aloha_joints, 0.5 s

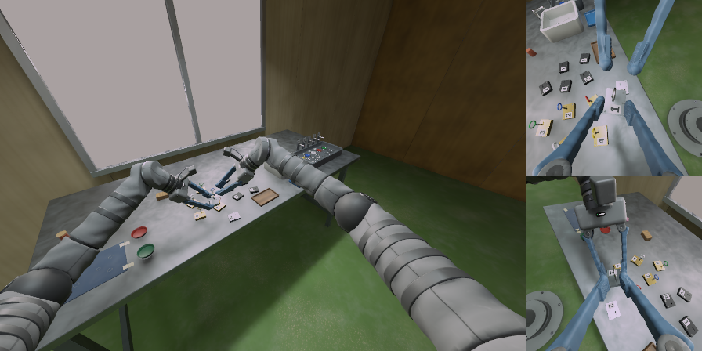R joints 76 5 -63 53 -107 79 -90, 673 139 193, 5 72 -69, 95 18 25, 21. L joints 52 37 -37 81 -128 90 -86, 675 195 128, 31 -57 -76, -95 -18 -26, 38. Camera 109 -4 626, 83 -4 -55, -5 -100 0
[0.902, 0.646, -0.650, 1.422, -2.232, 1.571, -1.502, 0.31, 1.318, 0.083, -1.106, 0.933, -1.865, 1.385, -1.575, 0.17]

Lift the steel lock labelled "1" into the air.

[0.902, 0.647, -0.650, 1.422, -2.231, 1.571, -1.501, 0.23, 1.300, -0.006, -1.114, 0.818, -1.866, 1.334, -1.595, 0.17]
